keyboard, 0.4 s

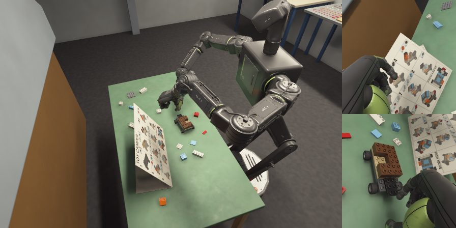R 21 948 1063, 0 100 0, -26 0 -97, 25, tips 15 19 124, 15 73 125, 6 44 74, -10 40 66, -21 39 59. L -43 693 757, 0 100 0, 92 0 -39, 40, tips 15 -9 115, 15 -85 117, 7 -44 74, -10 -40 66, -21 -39 60. Base. Camera 1773, -3 69 72, 100 5 0

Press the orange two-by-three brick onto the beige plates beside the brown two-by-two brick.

R> a4 f14 w72 q27 j1 z2 thumb 0 -6 1 index 0 8 1 ring 0 -1 1
